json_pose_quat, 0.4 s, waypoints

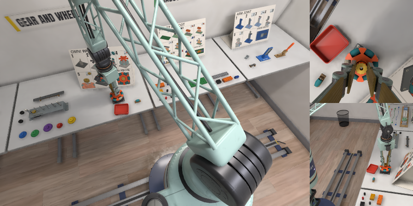R 680 272 92, 0 1 -100, 90 44 0, 28. Camera 43 189 919, 47 -16 -87, -32 -95 0
{"arm": {"position": [0.680, 0.272, 0.092], "rotation": [0.001, -0.528, -0.849, -0.003], "gripper": 0.028}}

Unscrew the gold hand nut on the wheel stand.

{"arm": {"rotation": [0.001, -0.213, -0.977, -0.002], "gripper": 0.022}}
